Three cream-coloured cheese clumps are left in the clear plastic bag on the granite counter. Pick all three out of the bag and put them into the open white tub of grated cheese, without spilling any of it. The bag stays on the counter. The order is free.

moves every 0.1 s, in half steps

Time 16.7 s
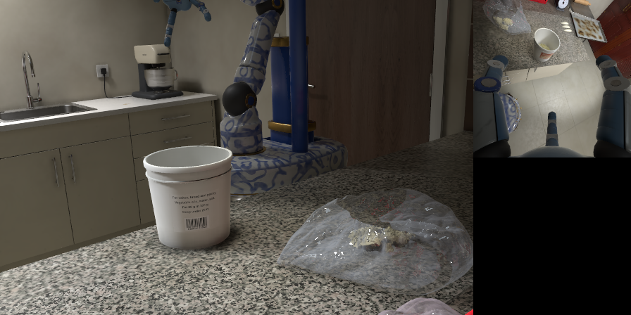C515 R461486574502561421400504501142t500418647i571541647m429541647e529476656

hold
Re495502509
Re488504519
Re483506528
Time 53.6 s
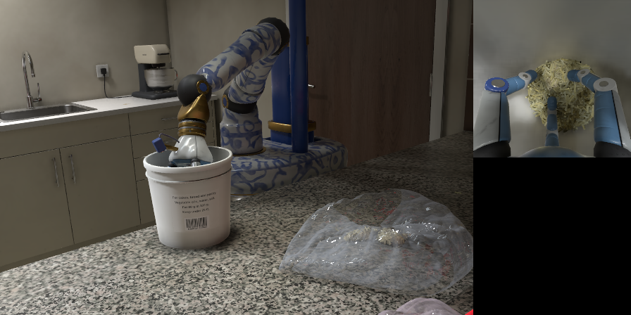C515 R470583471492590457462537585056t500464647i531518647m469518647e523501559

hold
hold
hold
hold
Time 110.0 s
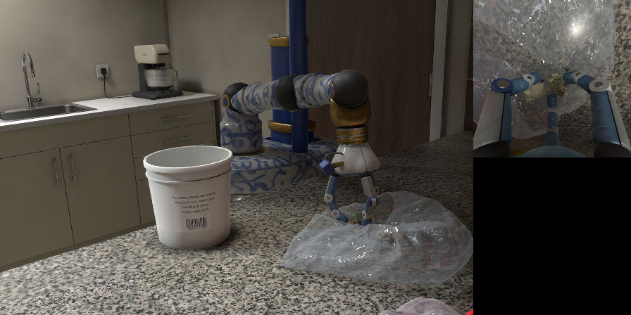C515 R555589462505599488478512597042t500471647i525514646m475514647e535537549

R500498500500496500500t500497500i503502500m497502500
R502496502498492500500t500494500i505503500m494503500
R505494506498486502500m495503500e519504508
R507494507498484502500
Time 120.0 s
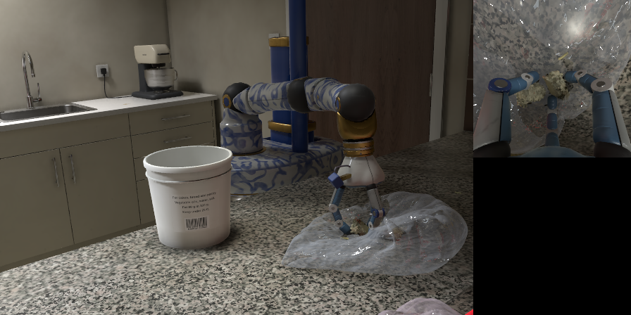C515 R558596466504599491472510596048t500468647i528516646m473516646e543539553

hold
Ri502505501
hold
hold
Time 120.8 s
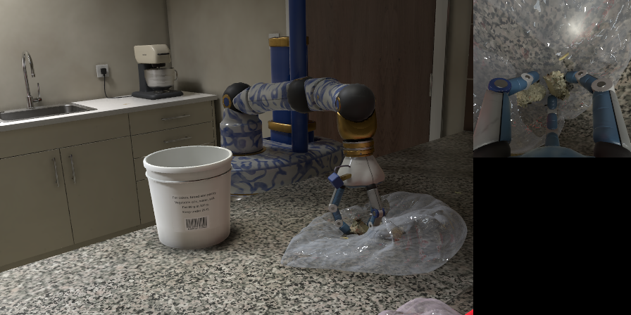C515 R558596466504599491472510596048t500468647i528517646m473516646e543539553

hold
hold
hold
Ri503504502
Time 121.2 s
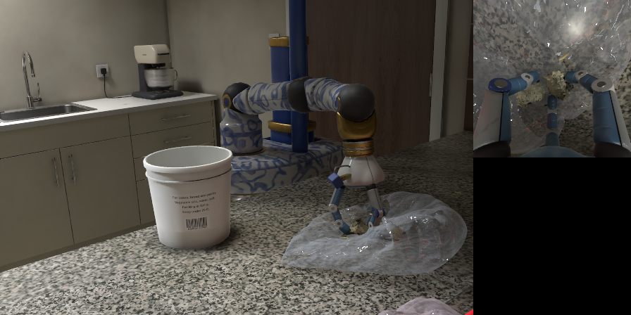C515 R558596466504599491472510596048t500468647i528517646m473516646e543539553

hold
hold
hold
hold
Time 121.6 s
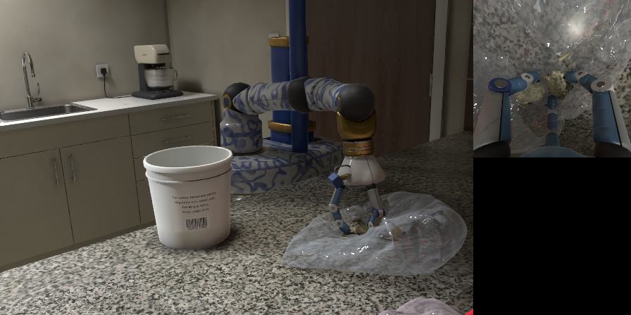C515 R558596466504599491472510596048t500468647i528516647m473516646e543539553

hold
hold
hold
hold
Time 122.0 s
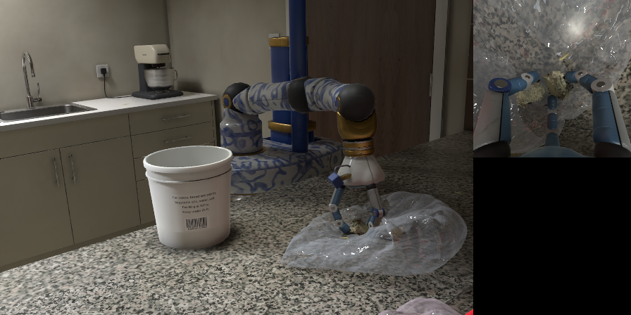C515 R558596466504599491472510596048t500468647i528516647m473516646e543539553

Ri503503501
hold
hold
hold
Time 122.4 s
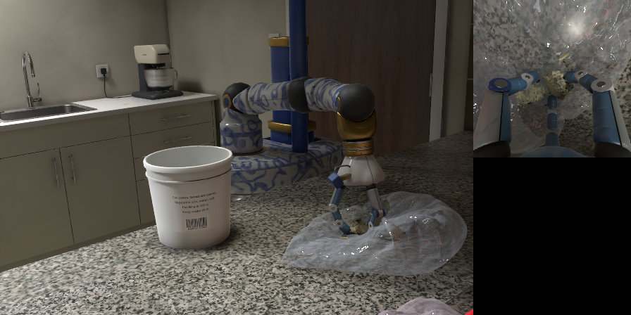C515 R558596466504599491472510596048t500468647i528516647m473516646e543539553

hold
hold
Ri504503501e496490498
hold
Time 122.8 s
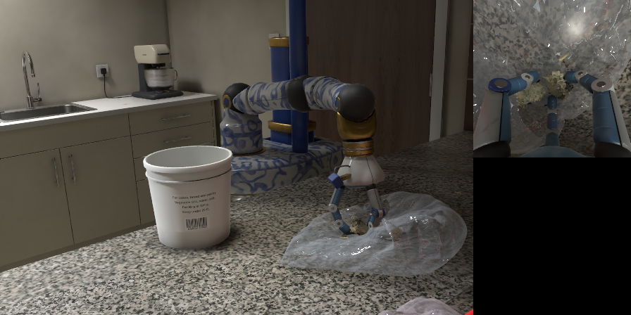C515 R558597466504600491472510596048t500468647i528516646m473516646e543538553

R500502498e492482497
R500502500500498500500t500506500i497498501m504498501e496480500
R500502504500492500500t500512500i491494501m509495501e502484504
R501502506500490500500t500513500i490494500m510494500e509490509
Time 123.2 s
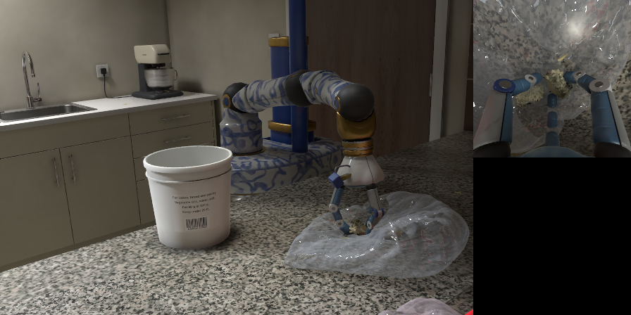C515 R558596467504600491469510595037t500476647i524513647m477513647e542534553

R503502506500488500500t500506500i490494500m505497500
R503502506500490500500t500504499i494497499m506497499
Ri497499499m504499499
Rt500507498i493498497m508496497
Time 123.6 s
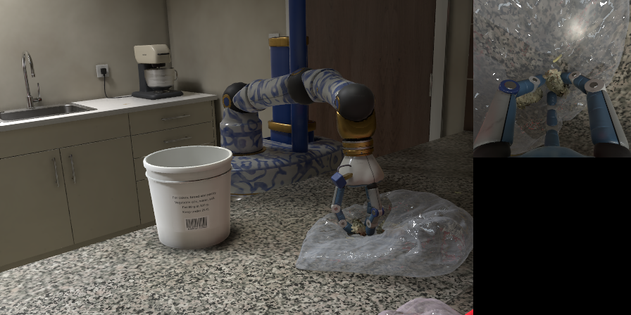C515 R558597468504600491464509593029t500480647i522510647m480511647e544533554

Rt500509497i488495495m512494495
Rt500510496i486494494m513493494
hold
R500496498t500507497
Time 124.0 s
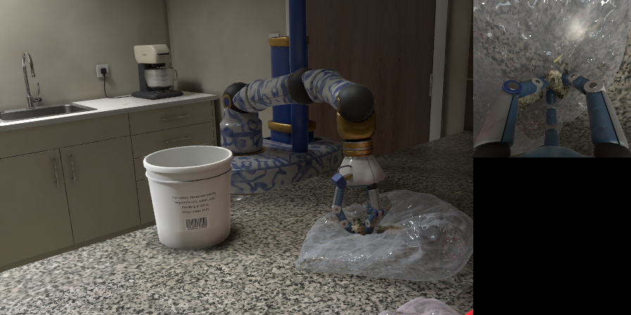C515 R558597468504600491464509593019t500485645i518510646m485506645e544533554

R500492498
R498484498498498500500t500505498i490495496
R500472496494496499500m507498497
R499458494490494497500t500503499i491495497m506499498
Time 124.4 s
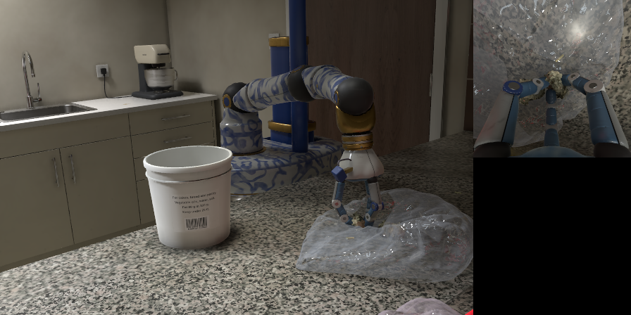C515 R558594467505599490463511592017t500487645i518510646m486506645e544532554

R499448494484492498500i492495497
R496442496479488496500t500503499i492496497m505500498
R490438501475484497500t500502499i493496497m504500499
R483436506472484497500t500501500i495497498m503501500
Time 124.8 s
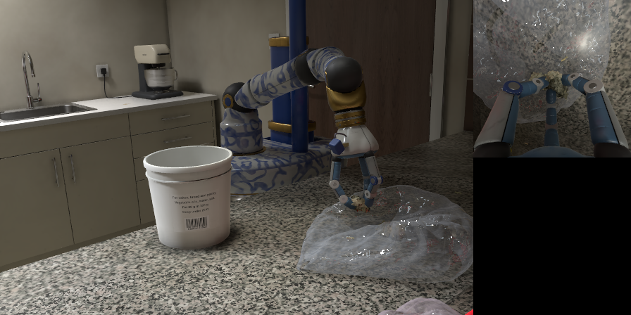C515 R557580466510596474455527585018t500486645i518510646m485506645e550521562

R477434513468484498500i496498499m502501500
R476436517468486500500t500501500m501501500
R474440517470486499500t500501500i497498499
R477450513476488501500m501501500e497442549
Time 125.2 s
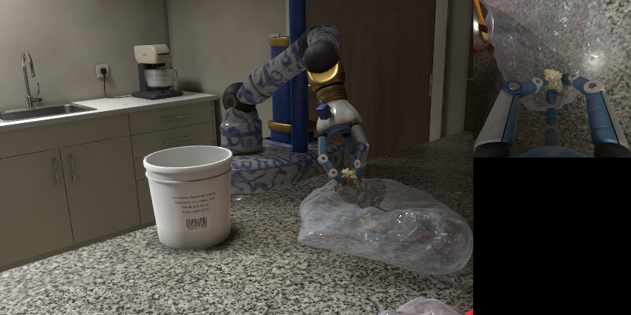C515 R552567468516588455447546571021t500484646i519511647m484507646e555507576

R483464510482492500500t500501500i497498499e489454531
R492478505490494501500e490472519
R496490502
hold
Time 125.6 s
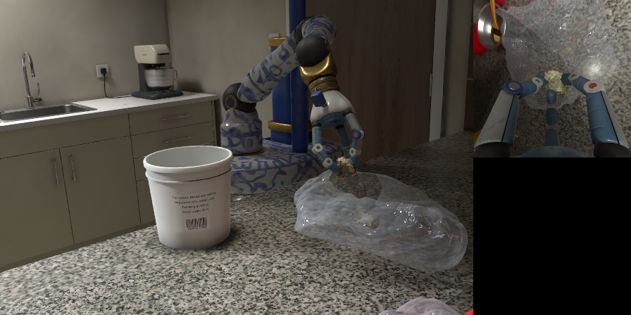C515 R550563469517585450444550566022t500484647i519511647m483508647e553500581

hold
hold
Rt500501500
hold
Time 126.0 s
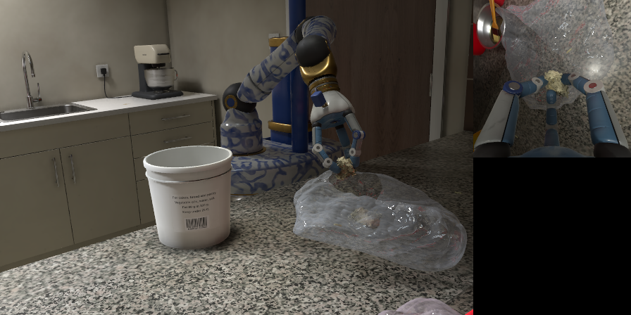C515 R550563469517585450444550566022t500484647i519511647m483508647e553501581

hold
hold
hold
hold
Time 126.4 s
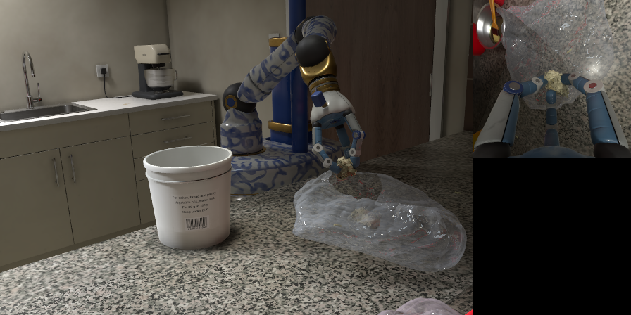C515 R550563469517585450444550566022t500484647i519511647m483508647e553501581

hold
hold
hold
hold
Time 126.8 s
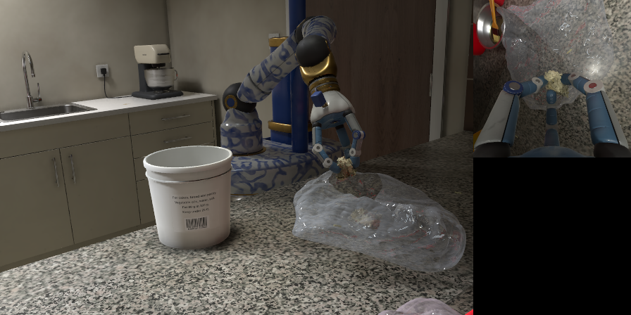C515 R550563469517585450444550566022t500484647i519511647m483508647e553501581

R488492501498502500500e492486503
R474484501494502501500e487476509
R452470501488504501500
R432460503484506502500
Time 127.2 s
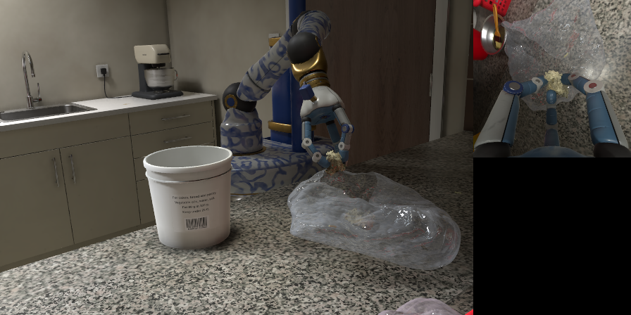C515 R543559469515582445446554564022t500484647i519511647m483508647e551497582

R418450505482506502500
R408446504480506504500
R404450503480508504500
R404456503485508506500
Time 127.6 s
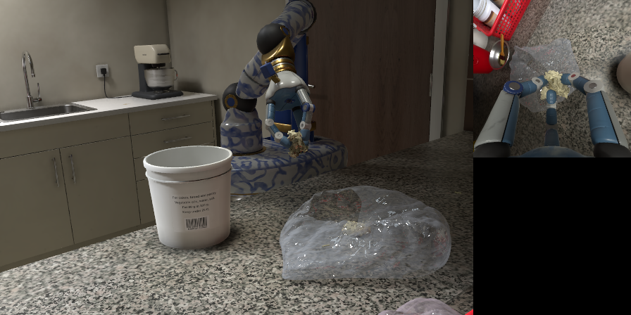C515 R524548469511574433447561559022t500484647i519511647m483508647e545488587

R400468503489508507500
R396482503493510509500
R392492502497512508500
R394496502501510510500
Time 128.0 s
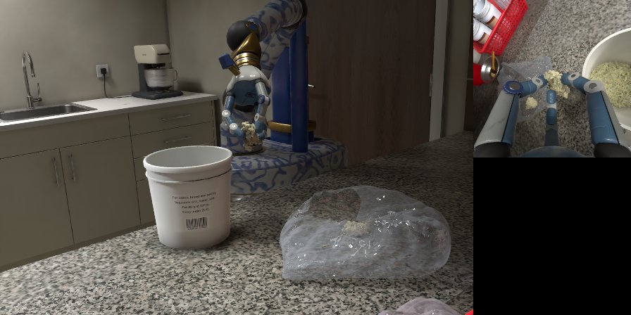C515 R502545470502571430448561560022t500484647i519511647m483508647e538484586

R394500502505510510500
R396502501511510509500
R397504499515510508500
R403508499519508508500
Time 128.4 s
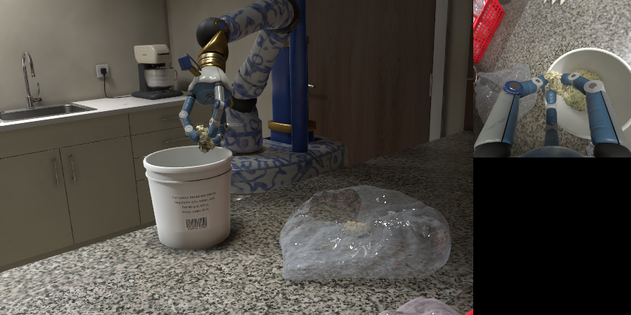C515 R481546470493577436448552568022t500484647i519511647m483508647e533487578

R422522501523506506500
R442536500524506501500
R468554498524504499500
R488568497522502498500
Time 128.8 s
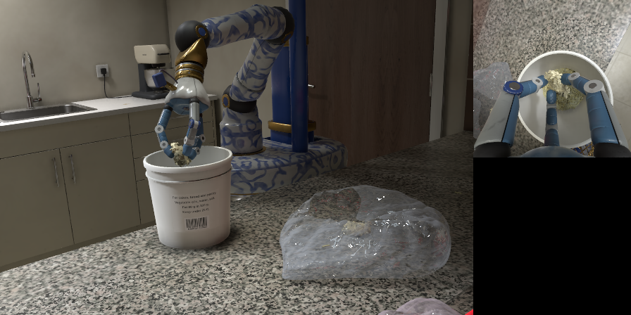C515 R470555471491587451450539578022t500484647i519511647m483508647e527494567

R498580498516500498500
R500584500510500497500
R500582500506500499500
R500578500
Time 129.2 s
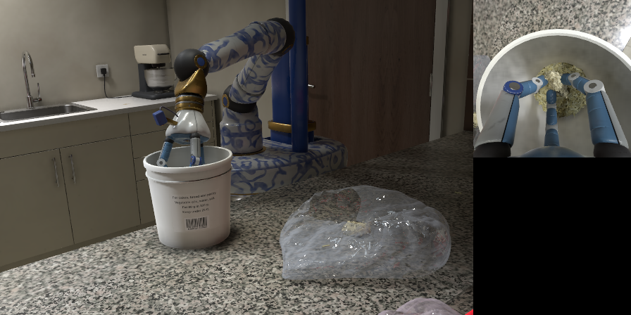C515 R470570471492590457451534580022t500484647i519511647m483508647e526501560

R500568502
R500552502
R500534502
R500520500
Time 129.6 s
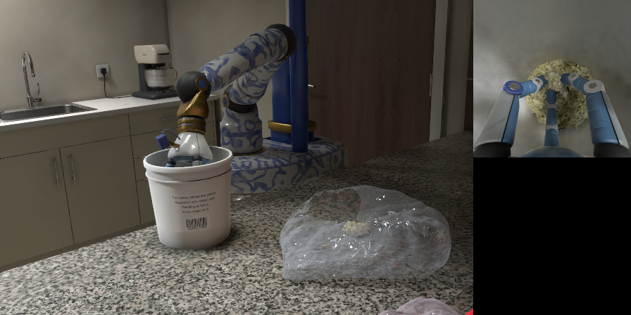C515 R470582471492590457451534580022t500484647i519511647m483508647e527505558

hold
R500502500
hold
hold
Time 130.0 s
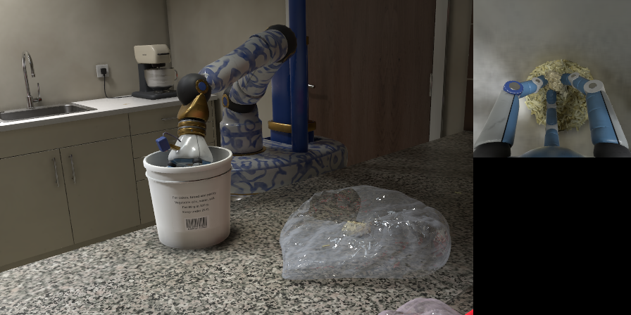C515 R470583471492590457451534580022t500484647i519511647m483508647e527505557

hold
hold
hold
hold
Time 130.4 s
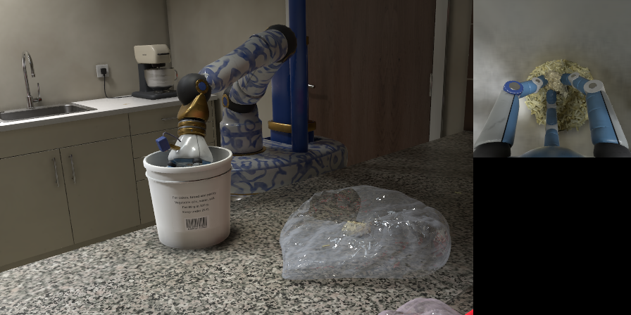C515 R470583471492590457451534580022t500484647i519511647m483508647e527505557

hold
hold
hold
hold
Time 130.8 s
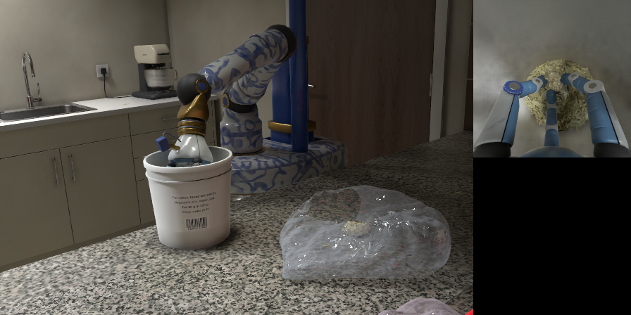C515 R470583471492590457451534580022t500484647i519511647m483508647e527505557

hold
Rt500500499i498499499m501501500
Rt500494500i502501499m496504500
Rt500488500i506504500m491506500
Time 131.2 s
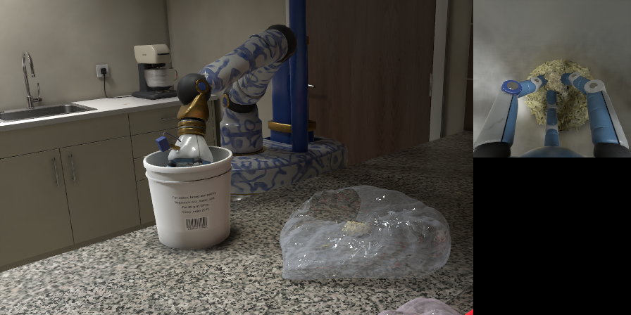C515 R470583471492590457451534580027t500481647i520512647m481510647e527505557

Rt500487500i507504500m491506500
Rm493505500
hold
hold
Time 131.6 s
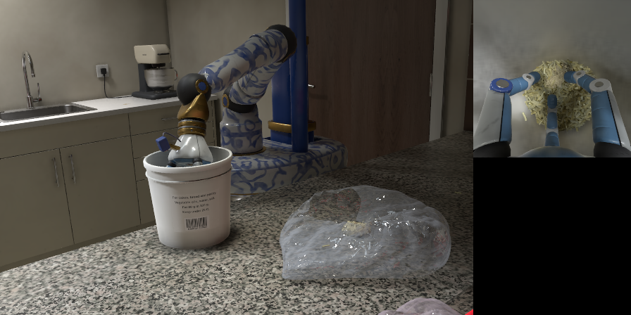C515 R470583471492590457451534580045t500469647i526515647m473516647e527505557

hold
hold
hold
hold
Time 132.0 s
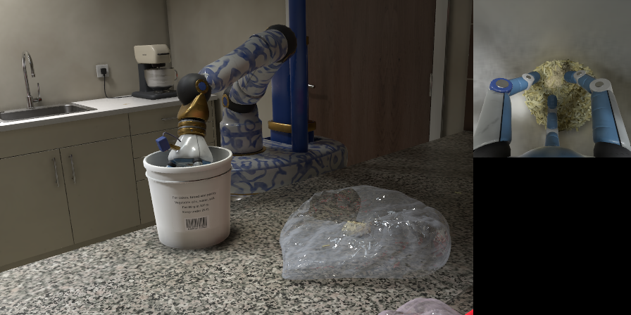C515 R470583471492590457451534580046t500469647i527515647m473516647e527505557

hold
hold
hold
hold
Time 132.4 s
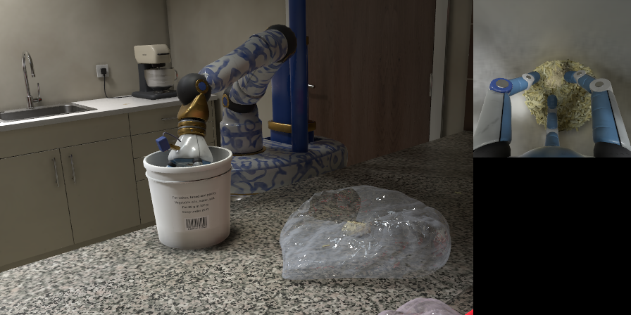C515 R470583471492590457451534580046t500469647i527515647m473516647e527505557

hold
hold
hold
hold
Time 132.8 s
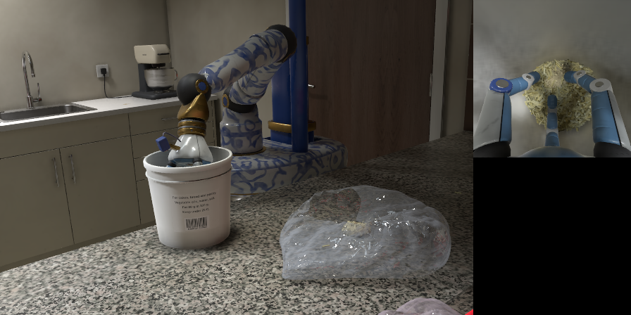C515 R470583471492590457451534580046t500469647i527515647m473516647e527505557

hold
hold
hold
hold
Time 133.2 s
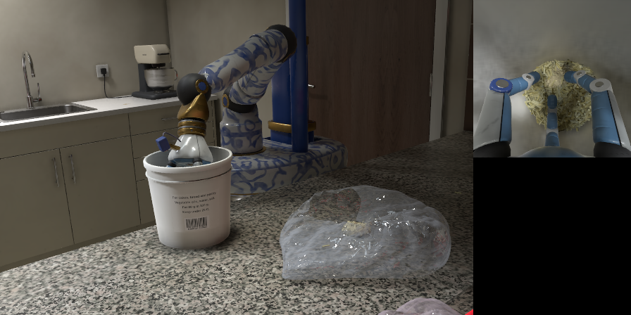C515 R470583471492590457451534580046t500469647i527515647m473516647e527505557

hold
hold
hold
hold
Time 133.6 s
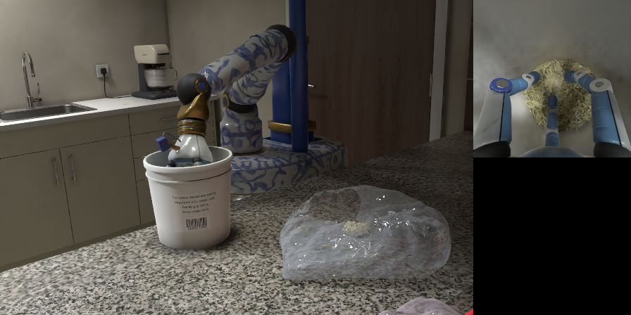C515 R470583471492590457451534580046t500469647i527515647m473516647e527505557

hold
hold
hold
hold
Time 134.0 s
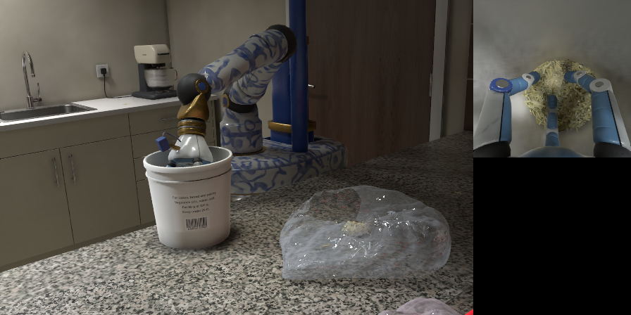C515 R470583471492590457451534580046t500469647i527515647m473516647e527505557

hold
hold
hold
hold
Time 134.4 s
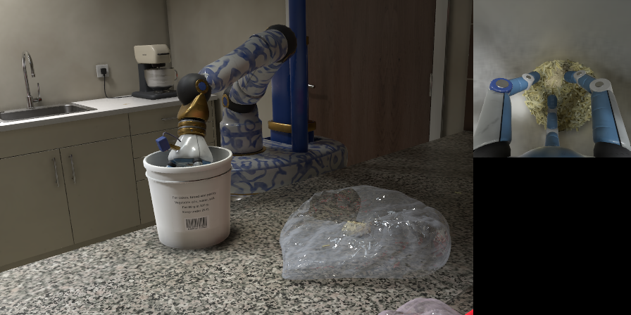C515 R470583471492590457451534580046t500469647i527515647m473516647e527505557

hold
hold
hold
hold
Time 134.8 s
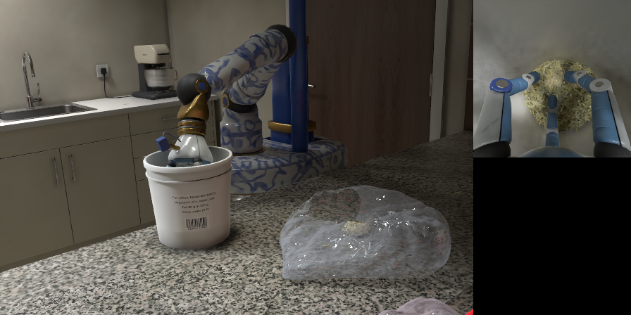C515 R470583471492590457451534580046t500469647i527515647m473516647e527505557

hold
hold
hold
hold
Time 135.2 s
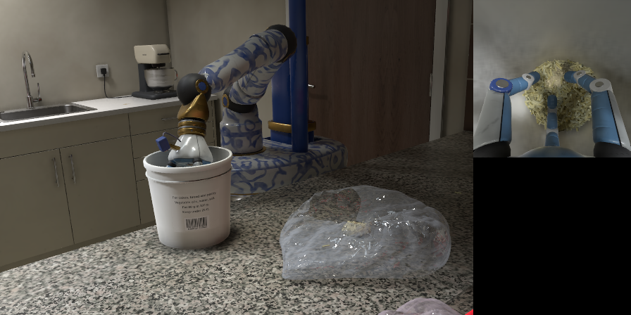C515 R470583471492590457451534580046t500469647i527515647m473516647e527505557

hold
hold
hold
hold
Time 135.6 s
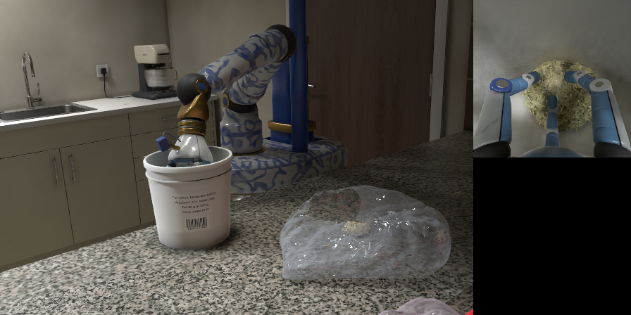C515 R470583471492590457451534580046t500469647i527515647m473516647e527505557

hold
hold
hold
hold
